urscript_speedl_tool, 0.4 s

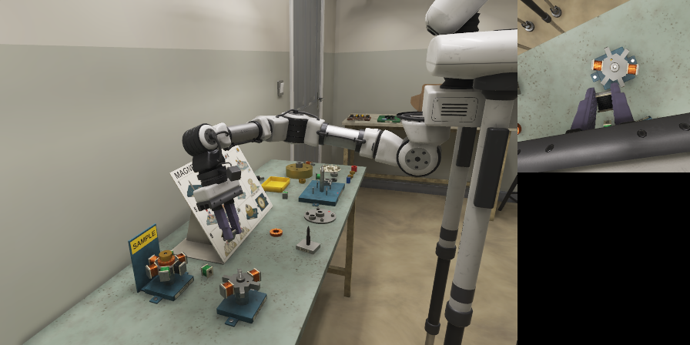R -76 376 707, 28 93 -22, -56 -3 -83, 21. Base. Camera 551, -1 31 95, 100 4 0

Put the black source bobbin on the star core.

speedl(in_tool([0.017, 0.062, 0.095, 0.27, 0.73, -0.34]), a=5)
rq_move(254)
set_base([0.000, 0.000, 0.000])
